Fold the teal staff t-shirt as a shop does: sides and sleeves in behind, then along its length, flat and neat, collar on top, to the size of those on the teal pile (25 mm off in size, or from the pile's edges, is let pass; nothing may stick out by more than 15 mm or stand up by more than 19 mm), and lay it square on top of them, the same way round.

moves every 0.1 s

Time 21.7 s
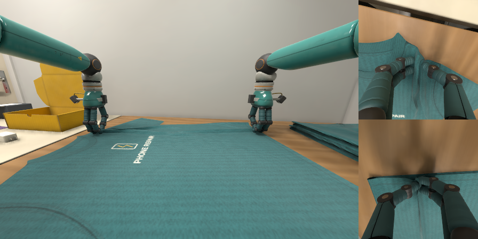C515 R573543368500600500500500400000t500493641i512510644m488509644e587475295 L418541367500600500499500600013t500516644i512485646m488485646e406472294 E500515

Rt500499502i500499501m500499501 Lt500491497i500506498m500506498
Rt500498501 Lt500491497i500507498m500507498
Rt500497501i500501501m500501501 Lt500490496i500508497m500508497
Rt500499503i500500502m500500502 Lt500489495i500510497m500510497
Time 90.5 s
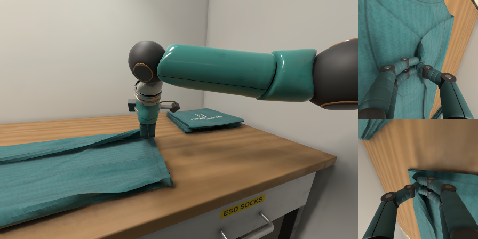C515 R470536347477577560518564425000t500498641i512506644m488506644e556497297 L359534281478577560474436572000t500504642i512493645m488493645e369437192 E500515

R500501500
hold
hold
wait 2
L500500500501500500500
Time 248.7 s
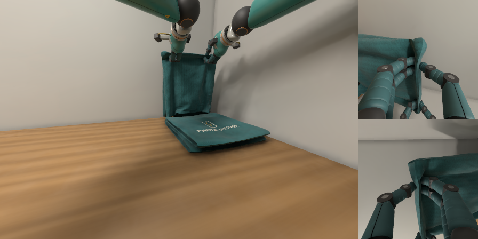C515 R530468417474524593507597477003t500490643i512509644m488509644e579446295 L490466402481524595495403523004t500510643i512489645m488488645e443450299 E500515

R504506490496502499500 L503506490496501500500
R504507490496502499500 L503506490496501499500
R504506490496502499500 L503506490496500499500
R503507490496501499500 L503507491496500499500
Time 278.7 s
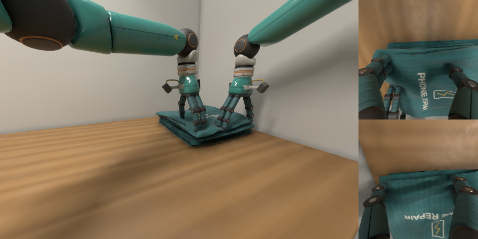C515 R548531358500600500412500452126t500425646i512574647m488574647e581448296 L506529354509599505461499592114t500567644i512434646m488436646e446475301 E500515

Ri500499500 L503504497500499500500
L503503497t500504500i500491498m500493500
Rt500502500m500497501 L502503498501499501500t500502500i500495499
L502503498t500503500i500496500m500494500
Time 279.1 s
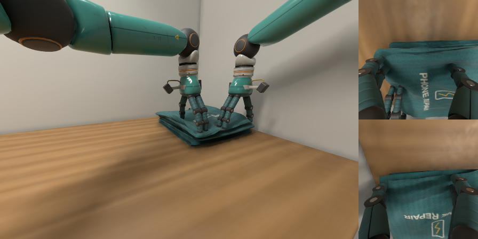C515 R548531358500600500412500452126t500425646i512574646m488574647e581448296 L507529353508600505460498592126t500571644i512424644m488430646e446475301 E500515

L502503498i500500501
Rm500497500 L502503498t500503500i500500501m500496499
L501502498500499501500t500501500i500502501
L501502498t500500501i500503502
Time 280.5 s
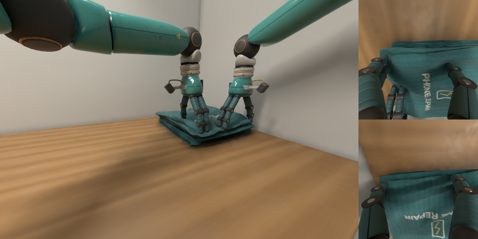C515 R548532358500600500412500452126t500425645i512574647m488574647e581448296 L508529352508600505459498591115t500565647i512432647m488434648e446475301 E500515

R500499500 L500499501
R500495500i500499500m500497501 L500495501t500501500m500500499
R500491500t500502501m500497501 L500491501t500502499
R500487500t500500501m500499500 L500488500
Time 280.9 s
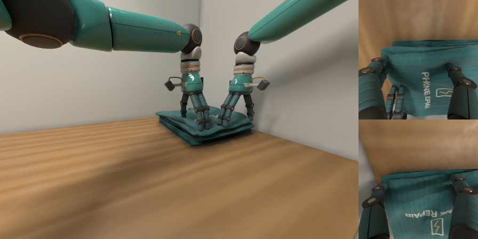C515 R548529358500600499412500452126t500426646i512573647m488572648e581446295 L508526352507600505459498591115t500566647i512432647m488434647e446474301 E500515

R500487500t500499499i500501499m500502499 L500487500
R499489500 L499488500500499499500t500505499i500498499m500496500
R498491499t500499499 L498489501500497498500
R495492497i500501500 L495491504501496497500
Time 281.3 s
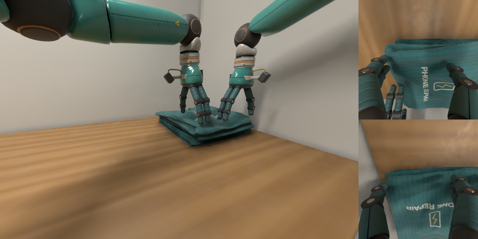C515 R548524358500600500412500452126t500426645i512573646m488573647e582444294 L507521352509599506457499590122t500570646i512431647m488430647e445471301 E500515

R491493494 L492492506501496497500
R487494492 L489493508500496497500
R485495491e495490498 L488494510500496497500
R484496491 L488496510501496497500
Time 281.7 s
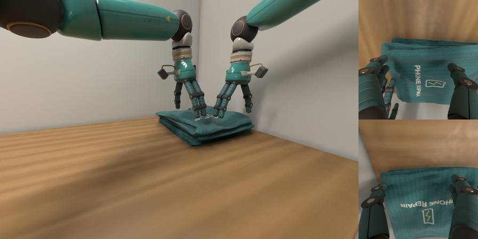C515 R543522354500600500412500452126t500425645i512574646m488573647e581441293 L503518355513599507452500588124t500572645i512430646m488430647e441471301 E500515

R485497492 L488496509501497497500
R489501493 L490499507500498498500
R493500496 L494499505500498499500
R497500498 L497500503
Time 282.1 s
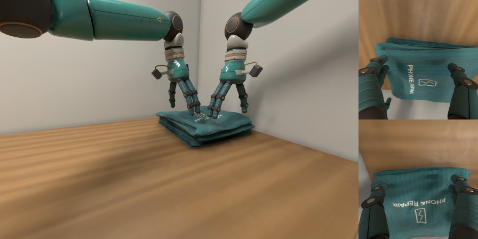C515 R538521351500600500412500452126t500425645i512574646m488573647e579440293 L499517359516598509448501586124t500572645i512430646m488430647e437471301 E500515

hold
hold
hold
R501500499 L499501503500499500500
R501501498 L498501506499498500500
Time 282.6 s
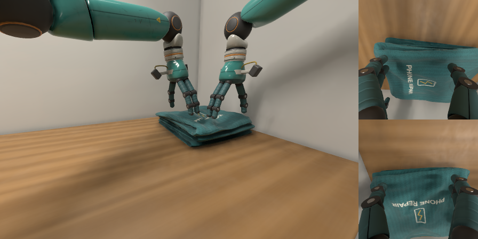C515 R537521351500600500412500452126t500425645i512574646m488573647e579440293 L498517359516598509448501585124t500572645i512430646m488430647e438471301 E500515

R501502498 L498501507499497499500
R501503499 L498502507499496499500
R501503499 L498503505499496499500
R501504499 L499504504499496500500
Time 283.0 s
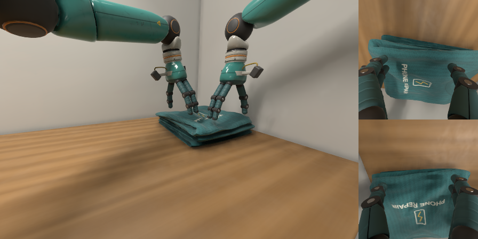C515 R538522350500600500412500452126t500425645i512574646m488573647e580440293 L498518362516598508443503582124t500572645i512430646m488430647e440470301 E500515

R500505499 L500505502
R500506500 L500506500500499500500
R500508500 L499509500
R500511500 L499512500
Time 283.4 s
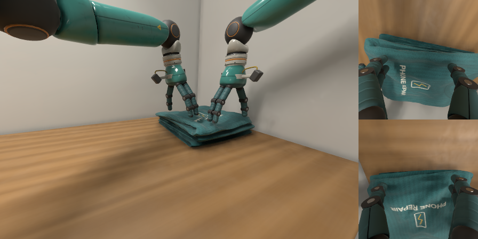C515 R538525350500600500412500452126t500425645i512574646m488573647e580441294 L497521363516598508441503581124t500572645i512430646m488430647e440472301 E500515

R500513500 L500514500
R500513501 L501515500
R500513500 L500514500
R500512500e498504502 L500513500
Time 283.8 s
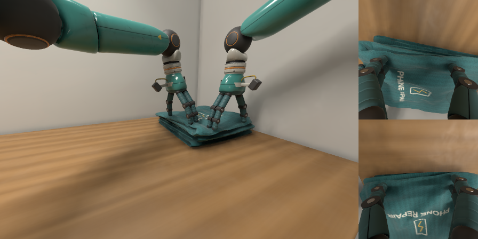C515 R538530350500600499412500452126t500425645i512574646m488573647e580444295 L497527363516598508441503581124t500572645i512430646m488430647e440475301 E500515

R500509500e496501502 L500510500
R500507500e499503501 L500506500
Re498503502 L500503500
Lt500499500
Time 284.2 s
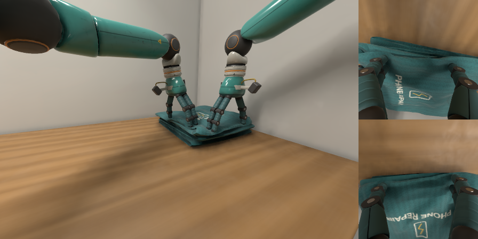C515 R538531351499600500412499452126t500425645i512575646m488574646e580444295 L497529363516598508441503581125t500572645i512431646m488430647e440476301 E500515

Lt500498501i500499500
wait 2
Ri500499501
R500503500m500499501 L500500501t500497501
R500500500 L500497501
R499496499 L500493500
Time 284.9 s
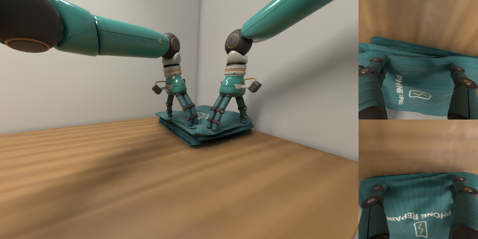C515 R538531351499600499412499452126t500425645i512574647m488574647e580444295 L497528363516598508441503581124t500571646i512430646m488430647e440476301 E500515

R499491499t500500501i500499500 L500488500
R500487500 L500484500
R500485500i500500499 L500484500t500501500
R500485500t500501500 L500484500
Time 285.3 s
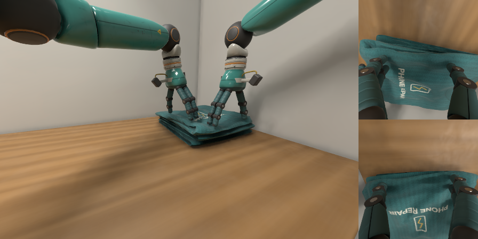C515 R538526350500600500412500452126t500424646i512573647m488573647e580442294 L497522363516598508441503581123t500570646i512430646m488430647e440472301 E500515

R500486500 L500485500t500502499
R498491499i500501500m500501500 L498490501501501502500
R496497498 L497495502502502504500i500499500m500499500
R494500496 L496496503504504505500t500501500
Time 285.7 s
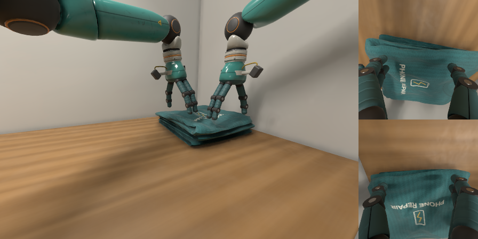C515 R537522350500600500412500452126t500425646i512574646m488574647e580440293 L497517363514599509442500582125t500571645i512429646m488429647e440469301 E500515

R492500495e495495500 L495495503505505507500t500502500m500499500
R490499494500501500500 L494494503505504508500t500501500
R490499493 L494493503505504508500t500501500i500499500m500499500
R491500494 L494494503505505507500
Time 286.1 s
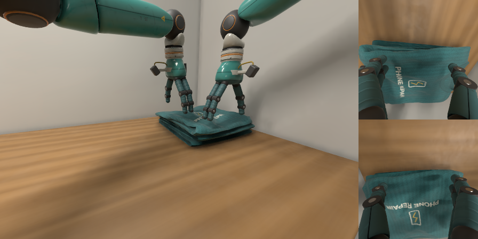C515 R533522347500600500412500453126t500425646i512574647m488575647e578438293 L494515365503599516448488585126t500573645i512428646m488428647e441467301 E500515

R491499495 L494494504505505507500t500501500i500499500m500499500
R491500495 L494495503505505508500
R492500495 L495494503505505508500t500501500i500499500m500499500
R494500496 L495494503505504507500
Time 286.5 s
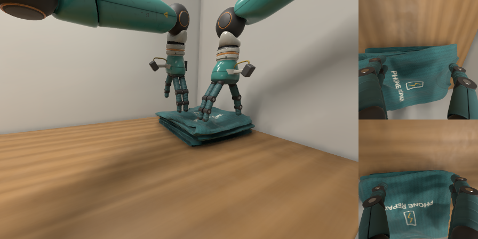C515 R529521345500600500412500453126t500425646i512574647m488575647e577437293 L491512366494597524457476587126t500574645i512427646m488427646e441464301 E500515

R496500497500501500500 L495495503504503506500
R497500498 L496497502503502504500
L498498501502501502500
R499502500 L499499500501501501500
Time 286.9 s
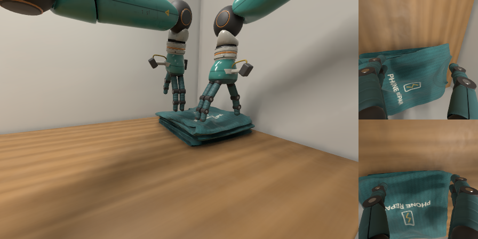C515 R528521344500600500411500454126t500425646i512574647m488575647e577437293 L489511367489595529462469587126t500575645i512426646m488426646e440463301 E500515

R500505500
R500508500
R500511500
R500514500
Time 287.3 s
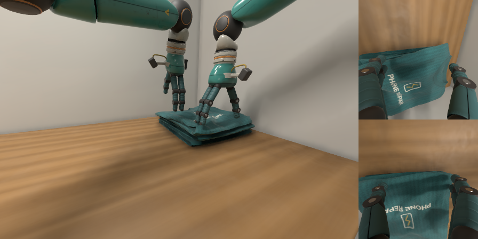C515 R528524344500600500411500454126t500425646i512574647m488575647e576439294 L489510367488595529463469587126t500575645i512426646m488426646e440463301 E500515

R500516500e497504502
R500515500
R500513500
R500510500
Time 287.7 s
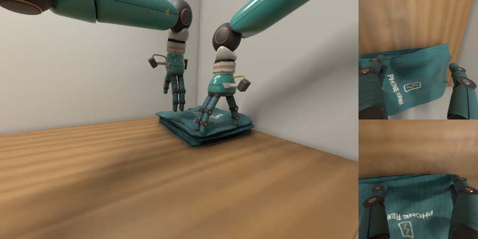C515 R528531344500600500411500454126t500425646i512574647m488575647e575441295 L489510367488595529463469587126t500575645i512426646m488426646e440463301 E500515

R500507500m500499500
R500507499m500498500
hold
Rt500499500m500497501
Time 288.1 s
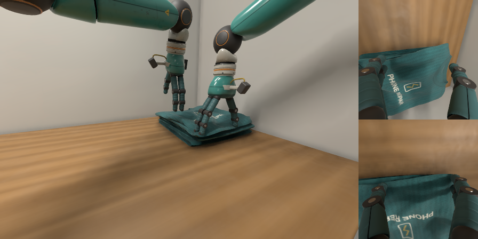C515 R528531344498600500411498454126t500425646i512574647m488575646e576442295 L489510367488595529463469587126t500575645i512426646m488426646e440463301 E500515

Rm500497501
hold
R501505500m500497501
R501503500
R501500500t500501499m500496502
R501494500
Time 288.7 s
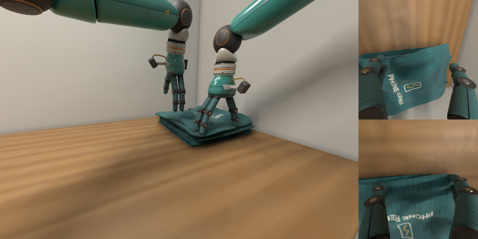C515 R528531344499600499411499454126t500425646i512574647m488575646e576442295 L489510367488595529463469587126t500575645i512426646m488426646e440463301 E500515

R501489500
R500486499
R500484499m500499501
R500484500t500499501m500502500
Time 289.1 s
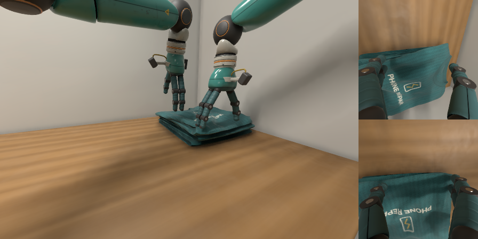C515 R528525344500600500411500454126t500425645i512574647m488572647e577439294 L489510367488595529463469587126t500575645i512426646m488426646e440463301 E500515

R500486500m500502499
R500491500e498493498
hold
hold
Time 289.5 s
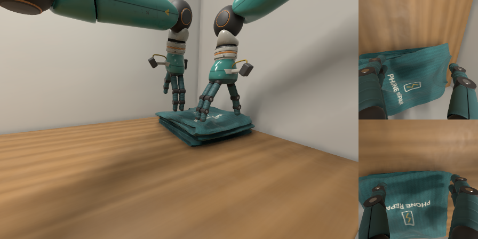C515 R528521344500600500411500454126t500424646i512574647m488573647e576436293 L489510367488595529463469587126t500575645i512426646m488426646e440463301 E500515

hold
R500500501t500501500
R501499502501499499500i500499500m500499500 Lt500498501i500502501m500501501
R503498503502498498500t500505501i500496501m500496501 L500499500501501500500t500499500m500502500
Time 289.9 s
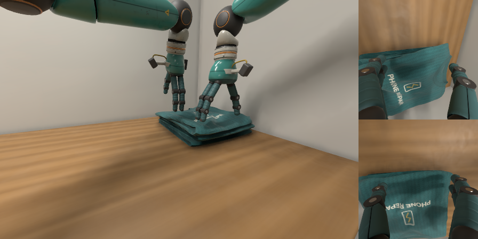C515 R528521344501600500412501453126t500425646i512574647m488573647e576436293 L489511367488595529463469587126t500574645i512426646m488426647e440463301 E500515

R504497504502497497500t500503500i500497500m500497500 L500498500502502501500t500497500i500504500m500504500
R505496505503496496500t500505502i500496502m500496502 L500497500502503501500t500495502i500504501m500503501
R506495507504495495500t500501499i500498500m500498500 L501497500502504501500t500497500i500502500m500502500
R507494508505494494500t500503501i500497501m500497501 L501497500503504500500t500496501i500503501m500503501
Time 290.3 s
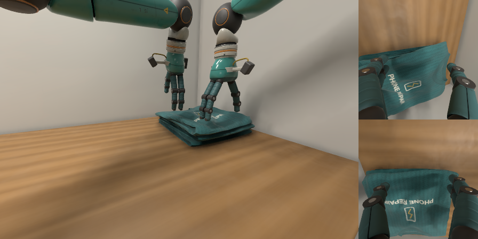C515 R530519347506600505415508448123t500430647i512570648m488569648e575435293 L490509367488594532467466588123t500570646i512431647m488430647e439462301 E500515

R507494508506494494500t500511503i500491502m500490502 L501497500503504500500t500488503i500510503m500511503
R508494508507493493500t500502499i500498499m500498499 L501497500503505501500t500497499i500504499m500503499
R509494509507492493500m500499498 L501498500503505501500i500506499m500505499
R509494510506493493500t500497497i500501498m500501498 L502498500504505501500t500502498i500499498m500500498
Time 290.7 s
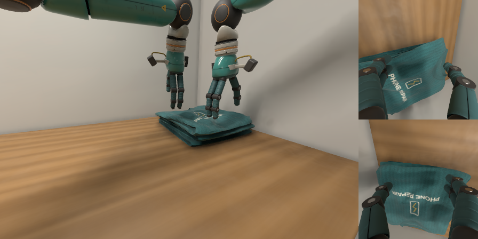C515 R534517351515598516422521441113t500434647i512565648m488564648e575432292 L490508367490592538473461588110t500564647i512437648m488437648e436462301 E500515

R509494510506493492500t500501499i500499499m500498499 L502499500504505501500t500496499i500502499m500504499
R509494510507492492500t500504499i500497499m500496499 L502499500504505501500t500497499i500503499
R509494510507492493500t500505500i500496500m500495500 L503499500503505501500t500493500i500508500m500507500
R509495510507493493500i500496500m500495500e496492497 L504499500503505501500t500497500i500505500m500504500
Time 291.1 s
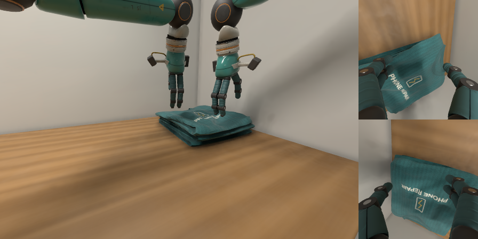C515 R538514356523593527433536435107t500437646i512563647m488561646e574430291 L491507368492590543481456588103t500561645i512441647m488441647e434462301 E500515

R509495509507493492500t500507500i500496500m500494500 L504499501504505501500t500493500i500505500m500508500
R509495509507493492500t500502500i500496500 L503500501504505501500t500491500i500505500m500504500
R509496509507492493500t500506500i500496500m500495500 L503500501504505501500t500491500i500505500m500507500
R509497509507492493500t500502500i500496500m500495500e504500499 L504500500503506500500t500492500i500505500
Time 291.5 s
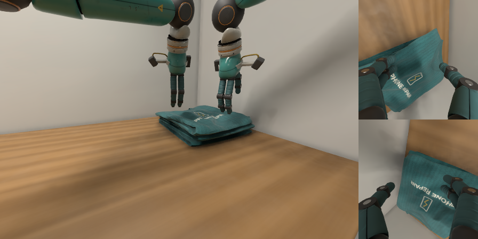C515 R542511360530587540445550433098t500442646i512558647m488555646e573427289 L493507368494587549488450586087t500552646i512447647m488447647e432462301 E500515

R509498509506493493500t500506500i500492500m500494500e507505501 L504500500503506500500t500494500i500505500m500508500
R509499509507493494500t500507500i500496500e507505501 L505501501504504501500t500494500i500505500m500504500
R509499509508493495500i500496500m500495500e508501498 L506501501505503501500t500494500i500509500m500508500
R509499509508493496500t500503500i500495500e510504499 L507502500506504500500t500494500i500505500m500505500
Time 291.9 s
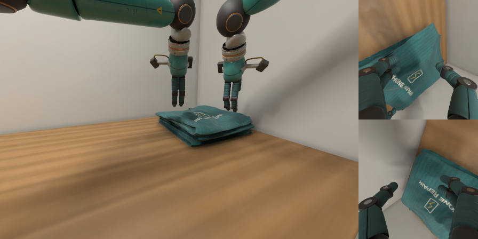C515 R546511364532579552458561433085t500449646i512553647m488549646e576428289 L495507369496584555495445583074t500545646i512453647m488454647e431462301 E500515

R508499509508493496500t500504500m500495500e514507499 L507501500506503499500t500494500i500508500m500508500
R509501508507494497500t500501500i500495500e513507499 L509503501506503500500t500494500m500505500
R509501508507494497500t500506500i500495500m500495500 L511504501506503500500i500509500m500505500
R509502508508493497500t500502500i500495500 L513504500506503500500t500495500i500505500m500505500
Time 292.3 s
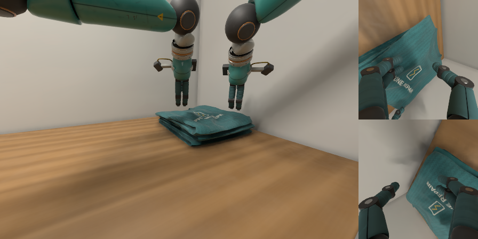C515 R550510368530571564467571437077t500452646i512547647m488545646e581431289 L499508369500578562498438578060t500538646i512461647m488461647e431464301 E500515

R508502508508493497500t500506500i500495500m500495500 L514504500506503500500t500495500i500505500m500505500
R509503508508494497500t500502500i500495500m500496500e514510499 L515505500506503500500t500495500i500505500m500505500
R508503509508494497500t500506500i500495500m500495500e517514499 L515506501506503499500t500495500i500509500m500509500
R508503509508493497500t500504500i500495500m500496500 L517507501506503499500t500495500i500505500m500505500
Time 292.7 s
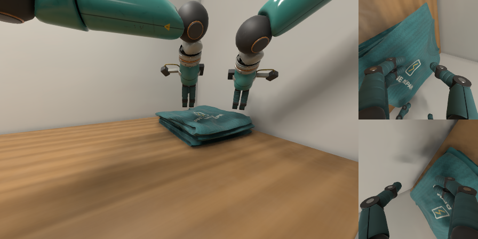C515 R553511372526561574477579443067t500456646i512541647m488540646e587435288 L506510369503572569501431572048t500533646i512468647m488467647e434466301 E500515

R508503508508493497500t500504500i500495500m500495500 L517508501506503500500t500495500i500505500m500506500
R508503508507494498500t500505500i500495500 L517506501506503500500t500495500i500505500m500506500
R508504507507494498500t500505500i500495500m500495500 L517507500505503500500t500495500i500505500
R508504507507494497500t500505500i500495500 L516507500505503500500t500495500i500505500m500506500
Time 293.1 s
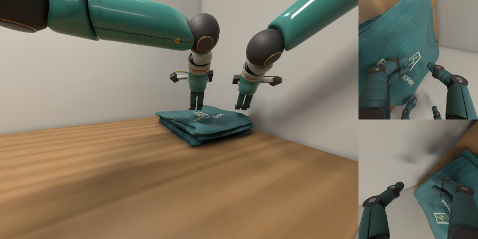C515 R557512376521552583485586450056t500462646i512536647m488535646e591438288 L513513370506566575504425566035t500527646i512474647m488474647e439469302 E500515

R507503506506495497500t500504499 L515506501505502500500t500495500i500505500m500506500
R506503506505496498500t500513497i500490498m500490498 L514506501504502500500t500495500i500505500m500506500
R504502505505496499500t500502500i500498500m500499500 L513505500504502500500t500495500i500505500m500506500
R504502504504497499500t500506499i500495499m500495499 L510505500503502500500t500495500i500505500
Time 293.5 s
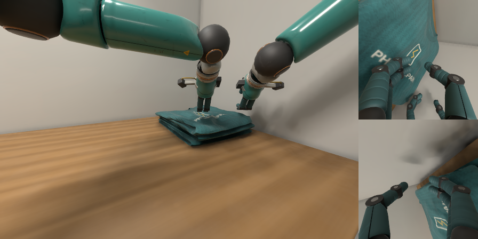C515 R559513379516544588491590457040t500471644i512529646m488528645e594442287 L519515370508561579507421561023t500521646i512479647m488481647e443472301 E500515

R503501503503497499500t500498501i500501501m500502501 L508503500502501499500t500495499i500504499m500504499
R502501502502498499500 L505502501502500499500t500489496i500508497m500509497
R502502501502499499500 L503502500t500498499i500501499m500502499
R501503501 L501504500t500496499i500504500m500504499
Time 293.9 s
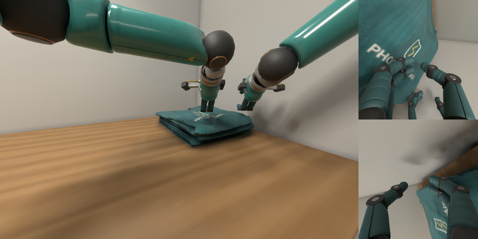C515 R560514380514540590494591460043t500470645i512530647m488530646e596443287 L522516370509559581506419558009t500512643i512486645m488488645e445473301 E500515

R500504501 L500505500500501500500t500505502i500498502m500496501
R499507500 L500508500m500497501
R499511500 L500510500
R500512500 L500512500
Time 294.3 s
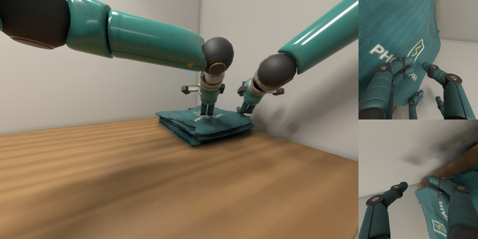C515 R560517380514540590494592460043t500469645i512530647m488530646e595446288 L522520370510559580507419558015t500517645i512484647m488485646e445475301 E500515

R500512500 L500512500
R500511500 L500512500
R500511500 L500511500
R500509500 L500509500
